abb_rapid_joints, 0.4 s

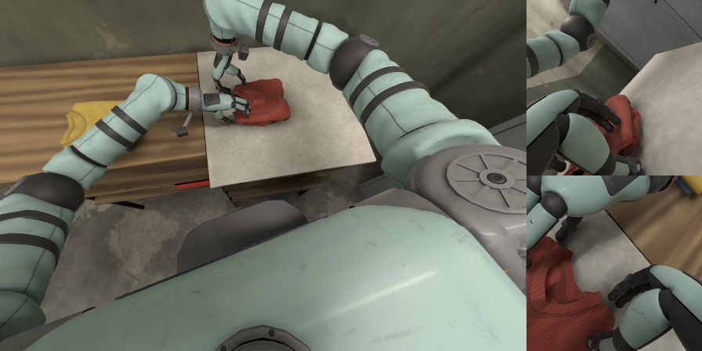R joints 76 34 -54 75 109 -109 5, 555 -112 35, -8 -50 -86, 13 86 -50, 44, tips 13 11 105, 17 67 105, 3 68 105. L joints 59 28 -53 86 122 -56 -45, 453 -89 27, -8 -49 -87, 14 86 -49, 44, tips 13 -11 105, 18 -68 106, 4 -68 105. Torso joints 203. Base. Head -20 63. Camera 139 -22 474, 26 -16 -95, -34 -94 6
T_ROB_R: MoveAbsJ [75.7,33.7,-54.2,74.6,108.6,-109.3,4.8], vmax, fine, tool0;
T_ROB_R: g_MoveTo 44.3;
T_ROB_R: Set_thumb [12.8,10.7,104.7];
T_ROB_R: Set_index [17.5,67.4,105.3];
T_ROB_R: Set_middle [3.3,67.9,104.9];
T_ROB_L: MoveAbsJ [58.5,27.9,-52.5,86.4,122.1,-55.9,-45.4], vmax, fine, tool0;
T_ROB_L: g_MoveTo 44.0;
T_ROB_L: Set_thumb [12.9,-11.1,104.7];
T_ROB_L: Set_index [17.6,-67.6,105.6];
T_ROB_L: Set_middle [3.7,-67.8,105.3];
Set_torso [203.2];
Set_base [0.0,0.0,0.0];
Set_head [-20.3,63.0];

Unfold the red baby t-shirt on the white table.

T_ROB_R: MoveAbsJ [75.5,34.0,-54.2,74.8,108.5,-109.2,4.7], vmax, fine, tool0;
T_ROB_R: g_MoveTo 38.4;
T_ROB_R: Set_thumb [12.8,14.8,104.7];
T_ROB_R: Set_index [17.5,63.4,105.3];
T_ROB_R: Set_middle [3.3,64.4,104.9];
T_ROB_L: MoveAbsJ [58.4,27.8,-52.6,86.3,121.9,-55.8,-45.5], vmax, fine, tool0;
T_ROB_L: g_MoveTo 37.7;
T_ROB_L: Set_thumb [12.9,-15.2,104.7];
T_ROB_L: Set_index [17.6,-63.6,105.6];
T_ROB_L: Set_middle [3.7,-63.8,105.4];
Set_base [0.0,-0.2,0.0];
